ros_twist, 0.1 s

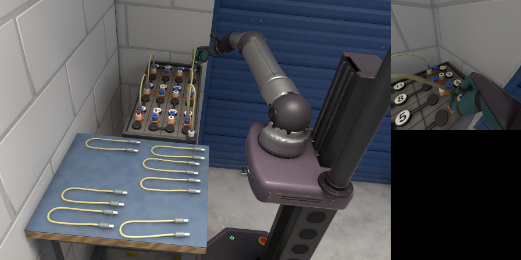R 345 -685 71, 48 30 -82, 57 -82 3, 0, tips 20 35 125, 20 52 126, 6 44 68, -10 40 61, -21 40 55. Base. Camera 331 764 792, -1 -79 -61, -99 -5 9

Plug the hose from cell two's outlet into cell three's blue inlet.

twist: {linear: {x: 0.007, y: -0.015, z: 0.074}, angular: {x: 0.00, y: 0.00, z: 0.00}}
gripper: {position: 0.001}
thumb: {thumb_x: 0.004, thumb_y: 0.012, thumb_z: -0.007}
index: {index_x: 0.004, index_y: -0.012, index_z: -0.006}
middle: {middle_x: 0.001, middle_y: 0.000, middle_z: -0.009}
ring: {ring_x: 0.000, ring_y: 0.000, ring_z: 0.000}
little: {little_x: 0.000, little_y: 0.000, little_z: 0.000}
cmd_vel: {linear: {x: 0.000, y: 0.000}, angular: {z: 0.00}}
